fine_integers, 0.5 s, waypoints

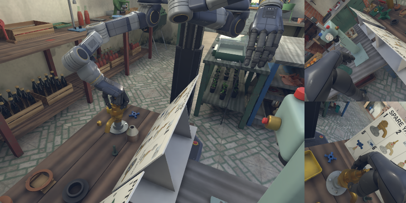R 544 -139 124, 0 0 -100, -50 87 1, 32, tips 14 24 124, 24 71 125, 6 70 124, -10 40 64, -21 39 57. L 422 293 374, 0 0 -100, -100 0 0, 96, tips 15 12 123, 21 -106 124, 4 -106 125, -13 -107 122, -28 -104 102. Base. Camera 1022 224 546, -76 -32 -56, -41 91 4
54364,-13874,12397,8130,-30323,-73,3156,1447,2407,12397,2400,7103,12496,573,7023,12425,-960,4022,6354,-2100,3927,5738,42208,29261,37418,22217,-22207,-49,9600,1510,1201,12308,2107,-10566,12423,400,-10620,12530,-1251,-10690,12154,-2811,-10438,10221,0,0,0

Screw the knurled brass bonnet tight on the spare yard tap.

54337,-13797,12453,-4242,-31096,81,1656,1758,5102,11482,2211,5482,12087,548,5829,12035,-951,4013,5827,-2057,3952,5359,42206,29347,37402,22220,-22210,-27,9600,1510,1201,12308,2107,-10566,12423,400,-10619,12530,-1251,-10690,12154,-2811,-10438,10221,-1,-1,3
